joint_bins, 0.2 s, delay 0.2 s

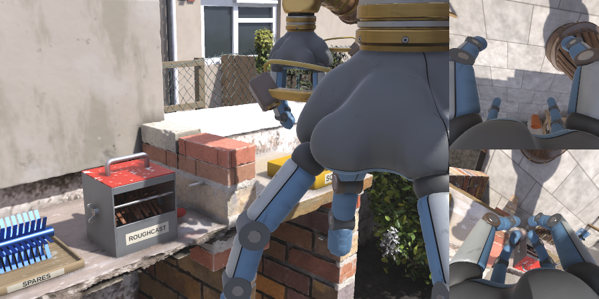R joints 40 78 -86 120 82 -99 23, 567 -96 292, 0 0 -100, 56 83 0, 30, tips 0 -25 179, 25 0 179, 0 25 179, -25 0 179. L joints 107 124 -114 138 98 -50 139, 323 543 292, 0 0 -100, 46 -89 0, 191, tips 0 106 179, 105 0 179, 0 -105 179, -105 0 179. Torso joints 396. Base. Camera 299 866 488, 40 -88 -25, -91 -41 -1

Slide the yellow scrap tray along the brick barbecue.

128 128 128 127 128 128 127 40 128 128 128 128 128 128 128 128 128 128 128 128 127 128 128 128 128 128 129 250 128 128 128 128 128 128 128 128 128 128 128 128 128 132 127 127
